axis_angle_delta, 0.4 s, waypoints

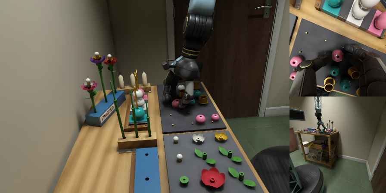R 634 164 843, 25 8 -96, 51 -86 6, 38, tips 0 -31 176, 30 30 178, 0 30 178, -30 125 157. Base. Camera 573 910 1252, 22 -86 -46, -97 -20 -10

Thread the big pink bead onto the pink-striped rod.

position: 0.0 0.0 -0.7; rotation: -0.05 -0.98 -0.20 0.2; gripper: 2.1; thumb: 0.0 1.1 -0.3; index: 0.0 -0.8 -0.2; middle: 0.0 -0.9 -0.2; ring: 0.0 -0.6 0.5
